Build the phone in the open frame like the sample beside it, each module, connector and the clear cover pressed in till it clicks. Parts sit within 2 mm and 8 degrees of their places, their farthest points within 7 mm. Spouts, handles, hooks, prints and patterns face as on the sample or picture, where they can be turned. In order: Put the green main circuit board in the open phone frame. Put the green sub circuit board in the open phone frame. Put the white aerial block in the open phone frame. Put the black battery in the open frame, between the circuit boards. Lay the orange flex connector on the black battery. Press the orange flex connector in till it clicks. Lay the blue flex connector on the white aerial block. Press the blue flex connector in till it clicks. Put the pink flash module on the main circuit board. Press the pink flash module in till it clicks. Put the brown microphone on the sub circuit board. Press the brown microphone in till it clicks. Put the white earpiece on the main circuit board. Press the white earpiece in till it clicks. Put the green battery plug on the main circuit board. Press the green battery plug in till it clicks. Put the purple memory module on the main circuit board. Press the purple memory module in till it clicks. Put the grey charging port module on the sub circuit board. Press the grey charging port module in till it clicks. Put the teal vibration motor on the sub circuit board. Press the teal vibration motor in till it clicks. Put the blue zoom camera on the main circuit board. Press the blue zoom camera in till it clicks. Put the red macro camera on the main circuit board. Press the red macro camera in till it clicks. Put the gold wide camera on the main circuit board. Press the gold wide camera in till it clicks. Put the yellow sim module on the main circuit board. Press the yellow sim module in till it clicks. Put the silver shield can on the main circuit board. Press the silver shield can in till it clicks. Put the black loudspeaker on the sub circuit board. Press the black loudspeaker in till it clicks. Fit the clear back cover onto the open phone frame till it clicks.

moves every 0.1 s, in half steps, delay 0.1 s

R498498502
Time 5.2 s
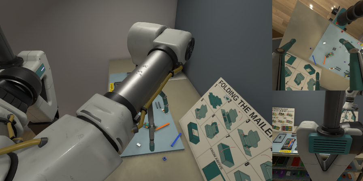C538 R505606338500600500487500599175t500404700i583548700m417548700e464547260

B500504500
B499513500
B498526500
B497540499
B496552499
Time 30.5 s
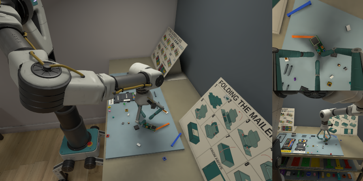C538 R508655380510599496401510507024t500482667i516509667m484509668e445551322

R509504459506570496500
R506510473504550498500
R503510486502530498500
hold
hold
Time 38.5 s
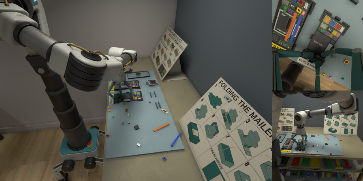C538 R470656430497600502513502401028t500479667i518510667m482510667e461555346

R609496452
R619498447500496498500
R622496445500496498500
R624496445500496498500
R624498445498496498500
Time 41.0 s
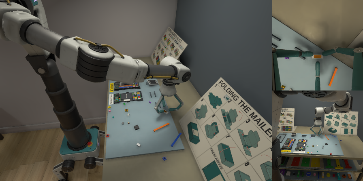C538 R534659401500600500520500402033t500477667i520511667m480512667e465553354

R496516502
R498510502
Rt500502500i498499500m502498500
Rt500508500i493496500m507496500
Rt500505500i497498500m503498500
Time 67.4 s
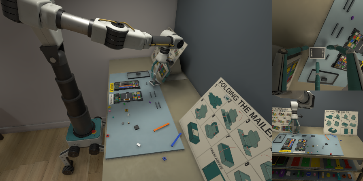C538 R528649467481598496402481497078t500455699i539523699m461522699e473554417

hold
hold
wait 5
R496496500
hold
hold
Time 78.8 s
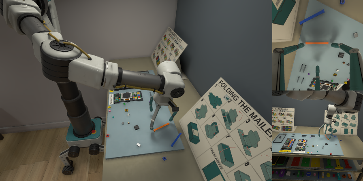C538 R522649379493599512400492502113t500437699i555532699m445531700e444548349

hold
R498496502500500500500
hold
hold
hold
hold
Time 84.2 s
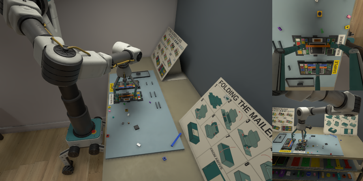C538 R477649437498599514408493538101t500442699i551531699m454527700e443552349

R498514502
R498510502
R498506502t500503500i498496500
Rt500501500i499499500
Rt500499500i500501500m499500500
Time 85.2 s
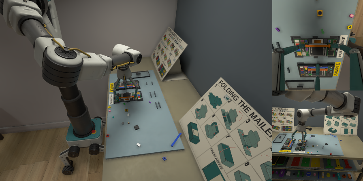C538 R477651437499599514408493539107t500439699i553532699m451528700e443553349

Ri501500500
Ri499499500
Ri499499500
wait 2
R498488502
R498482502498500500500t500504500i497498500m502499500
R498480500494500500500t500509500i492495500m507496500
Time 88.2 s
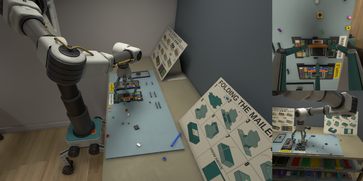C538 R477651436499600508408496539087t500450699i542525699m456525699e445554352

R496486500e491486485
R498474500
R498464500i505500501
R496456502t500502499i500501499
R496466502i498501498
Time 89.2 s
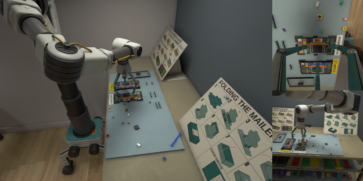C538 R477645436499599510408495539088t500450699i543525699m456525699e445550350

B499497500
B498486500
B496472500
B495458500
B493448500
B493444500
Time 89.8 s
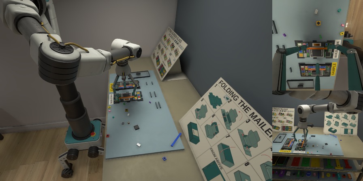C538 R477644428499600509408495539087t500450699i543525699m456525699e444550340

B493446500
B494454500
B495465500
B497480499
hold
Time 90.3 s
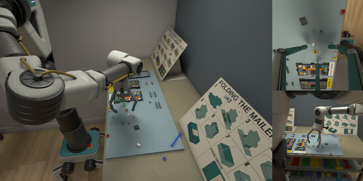C538 R477645398499599511408494539087t500450699i543525699m456525699e444550314

hold
hold
hold
hold
hold
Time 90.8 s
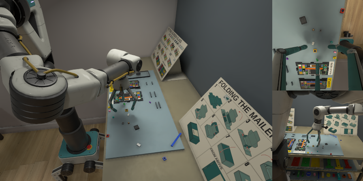C538 R476644401499600509408495539087t500450699i543525699m456525699e445551314

hold
hold
hold
hold
R510498495500496500500t500498500i501501500m499501500 B500500500
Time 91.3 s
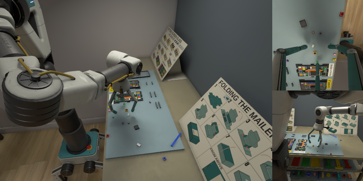C538 R477645398499599510408495539087t500450699i543525699m456525699e444550312

R527500484500490502500t500493500i506504500m494504500
R552502466500480502500t500487500i511506500m489506500
R577504450500472504500
R600506437500464504500i506503500m494503500
R615508428500458506500
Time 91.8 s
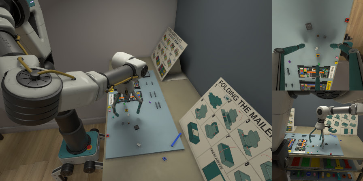C538 R483645394497599510405494531110t500438699i553530700m447530699e444550312

R625508421500454506500
R626508419502452506500
R628508419504450506500
R628506419504450506500
R628506419504450506500
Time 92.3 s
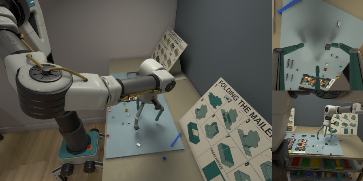C538 R506647379489599509401489502113t500437699i555531700m445531700e449550317

R626504419504452506500
R617502425504456504500
R602500435504462504500
R575502450502472502500
R550504466502480502500
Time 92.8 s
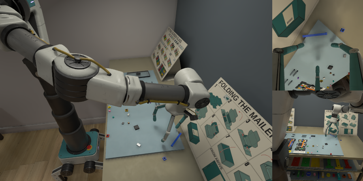C538 R530649364481598509405484471113t500437699i555531700m445531700e461551333

R527504480
R509502491
hold
hold
hold
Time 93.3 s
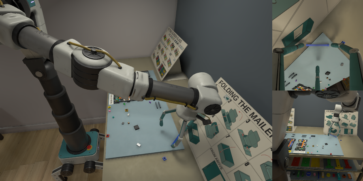C538 R537650359479598508409484463113t500437699i555531700m445531700e466552344

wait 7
R494494502
hold
hold
hold
hold
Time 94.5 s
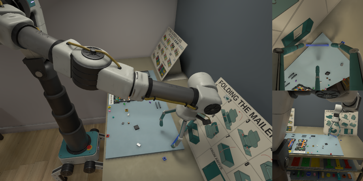C538 R536650359480598508408484463113t500437699i555531700m445531700e466552343

R492498507493498492500
R487500513491498489500
R483510513491498489500
R485518509
R490520507498500496500
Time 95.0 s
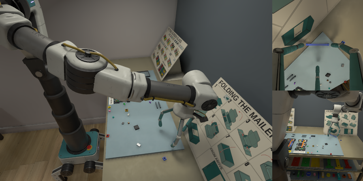C538 R536651360484599504408487463113t500437699i555531700m445531700e464551338

R494518502
hold
R494504502
hold
R496498502
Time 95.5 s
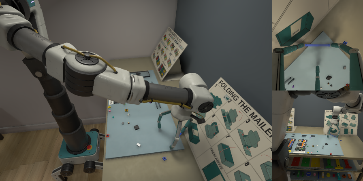C538 R535654360485599503408487463113t500437699i555531700m445531700e463553338

hold
Rt500504500i498499500m503499500
Rt500506500i496498500m504498500
Rt500506500m504498500
Rt500506500i496497500m504497500
Rt500500501i500499500m504497500
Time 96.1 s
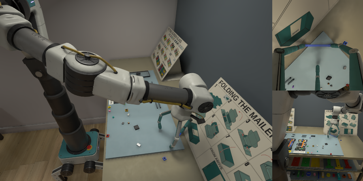C538 R535654360485599503408487463105t500442699i552531699m449529699e463553338

Rt500502500i498498500m502499500
Rt500504500i496497500m502499500
R496492502
R496488502i495496500m502499500
R496478502i496496500
R496468502
R489460513500504500500
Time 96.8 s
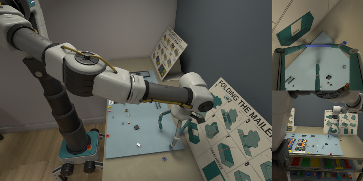C538 R535653360485599503408487463101t500443699i552531699m453527699e463552337

R478458526500508498500
R457468549500514498500
R441480568500520498500
R424490590500526498500
R413496603502532498500
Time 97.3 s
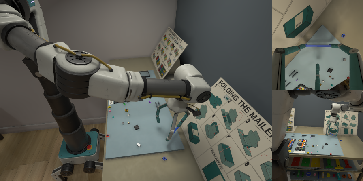C538 R532647365486599504406488467101t500443699i552531699m453527699e460549331

R406496611502536496500
R402496615502536496500e482504477
R402496615502536498500e489504487
R402498617502536498500
R402500617502536498500
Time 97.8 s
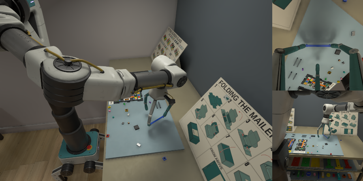C538 R514647387491599507401491490101t500443699i552531699m453527699e456550325

R402498617504538498500
R400498618504538498500
R402498617504538500500
R402498617504536500500
R404498613504536500500
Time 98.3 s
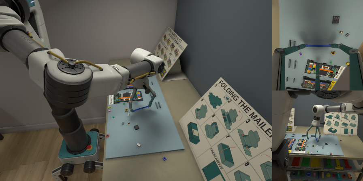C538 R496647409495599510401493515101t500443699i552531699m453527699e456553327

R411498605504532500500
R422498590504528500500
R441504570502522500500
R457510549502516500500
hold
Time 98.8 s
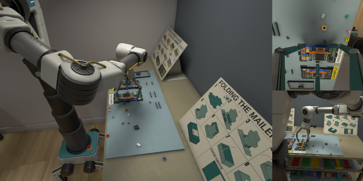C538 R481647427498599513406493533101t500443699i552531699m453527699e459558335

R487504515
R494500506
hold
hold
hold
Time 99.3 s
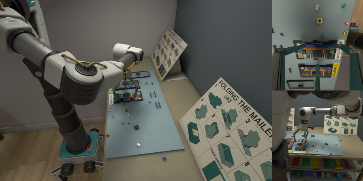C538 R477648432498599514408493538101t500443699i552531699m453527699e459560337

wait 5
R500500500
hold
hold
hold
hold
R498498502
hold
hold
hold
hold
R499504508500500498500
R499510512e505500508
R497514512
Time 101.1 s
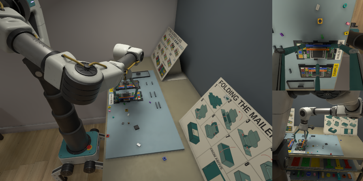C538 R478649432498599514408493538101t500443699i552531699m453527699e459560337

R499512508500500498500
R498508504
R498506502t500503500i498496500
Rt500501500i499499500
Rt500499500i501500500m499500500
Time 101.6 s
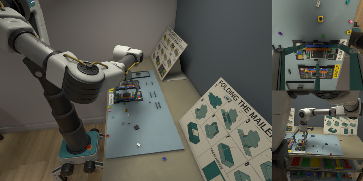C538 R478651433499599514408494538101t500443699i552531699m453527699e460560338

Rt500498500i501501500m499501500
Rt500498500i502501500m498501500
Rt500497500i502501500m497502500
Rt500494500i505502500m493504500
Rt500495500i503501500m493504500
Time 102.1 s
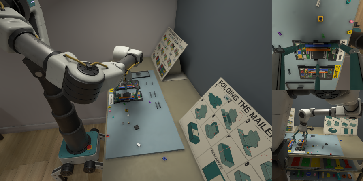C538 R478652433499599514408494538106t500441699i554533699m452528700e460561338

Ri502500500
hold
Ri502500500
Ri502500500
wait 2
R498488502
R496480502t500503500i498499500m502499500
R496478500494500500500t500509500i492496500m507496500
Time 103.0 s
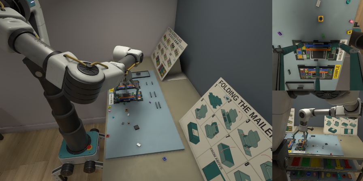C538 R478652433499599514408494538115t500436699i556532699m445532700e460560338

R496484498492500501500t500513500i489494500m510494500
R498494498492500501500t500506500i490494500m509495500
R498500498t500505500i496498500m504498500
R498504500t500503500i497498500m503498500
R496504500498500500500t500514499i486492499m514492499
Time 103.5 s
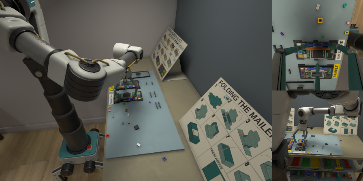C538 R478649432499599511408495538092t500447699i545526699m455526699e461559340

R496508502t500504500i494497500m505497500
R496510502t500498500i502501500m498501500
R498512502
R498512500
R498516500t500498500
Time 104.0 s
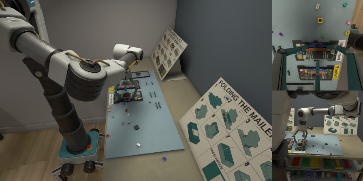C538 R478651432499600510408495538082t500452699i540523699m458524699e461560340

R498520500t500498501i504503501
R498524500t500497501i505503501
R498528500
Rt500496501i506504502
hold
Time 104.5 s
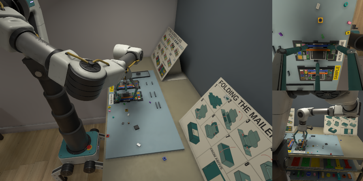C538 R478651433500600509408496538084t500452699i541524698m457525699e461560341

Rt500495501i507504503
hold
R496526498t500494501i508504503
Rt500494502
R496524498t500493502i509505503
R496506498i510505503
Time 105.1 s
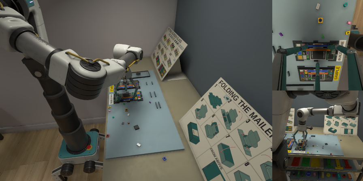C538 R478651433500600508408497539084t500452699i541524698m457525699e462560342

R496490496i510506503
R489484489t500493500i511507502
R480482477502496500500t500501500i501501501m503499500
R465484460500494498500t500509499i492495494m507496497
R454490445496492498500t500510499i493496498m510494486
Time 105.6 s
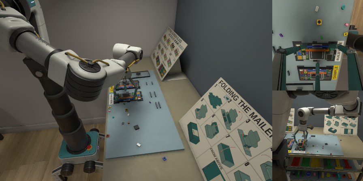C538 R476649431499600509407496538090t500448700i546527701m458524699e461559340

R445494430494490498500t500511489i494496500m510494480
R436498418492488499500t500512478i493496488m510494473
R432506413490486499500t500512470i490494479m509495481
R429516411490486499500t500511479i490494471m509495490e459482433
R434532419490486499500t500511489i492495480m508496497
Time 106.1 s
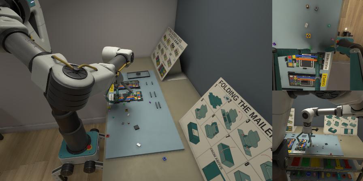C538 R466649416500600505405499531049t500468673i529517682m476514669e455557328

R443546428492488499500t500511498i492495490m509495500
R456550445494492500500t500511500i492495498m505497500
R469544462496494500500t500505500i490495500m504497500
R480528479t500504500i495498500
Rt500501500i499500500m501500500
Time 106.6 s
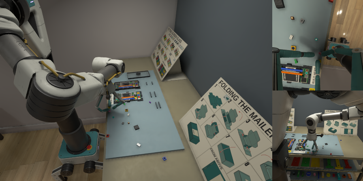C538 R457658403500600500403500525022t500483668i516509668m486508668e449557320

R496504498t500507497i495497496m507496496
Rt500501500i498498500m501500500
Rm499500500
hold
hold
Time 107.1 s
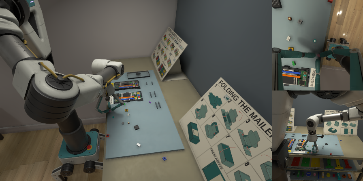C538 R456659402500600500403500524016t500485667i513507668m488507667e448557319

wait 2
R498506502
R500514502
R498518502
R498516502
R498510502
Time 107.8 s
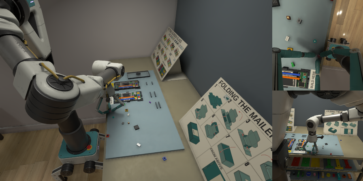C538 R456661403500600500403500524017t500485667i513507668m487507667e448558320

R498506502
hold
hold
hold
Rt500505500i495498500m504498501
hold
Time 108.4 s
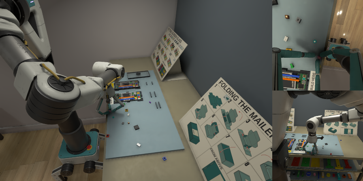C538 R456662403500600500403500524017t500485667i513507668m487507667e448559320

Rt500505500i495497500m504498501
Rt500501500i499499499m501500500
Rt500502499i498498498m502499499
Rt500502499i497498498m503499499
R498496502
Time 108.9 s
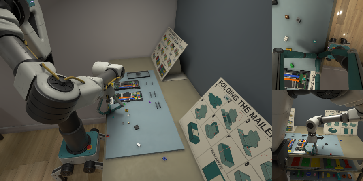C538 R456662403500600500403500524007t500491667i509505667m491505667e447559320

R498492502i497499499
R498484502
R498474502
R504470506
R515470513500496500500
